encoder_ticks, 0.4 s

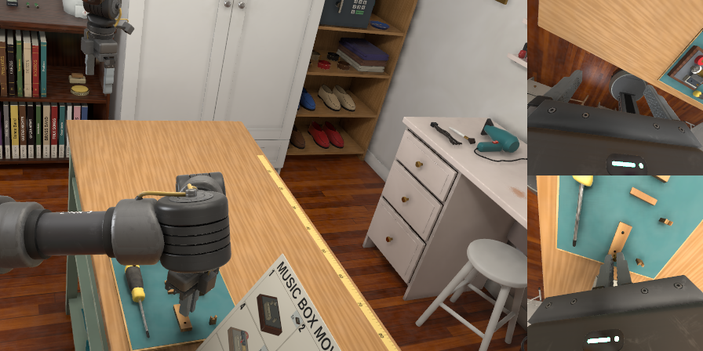R joints 115 43 -125 113 -67 10 -134, 484 -329 61, 0 0 -100, 94 34 0, 8. L joints 139 28 -134 89 -74 42 140, 547 319 278, 0 0 -100, 0 -100 0, 110. Torso joints 698. Base. Camera -24 -1012 910, 59 63 -51, 79 -58 20
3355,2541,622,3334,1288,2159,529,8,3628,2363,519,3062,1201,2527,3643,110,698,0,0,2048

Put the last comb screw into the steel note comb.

3401,2464,676,3335,1254,2233,530,0,3627,2363,518,3060,1202,2527,3642,110,698,0,0,2048
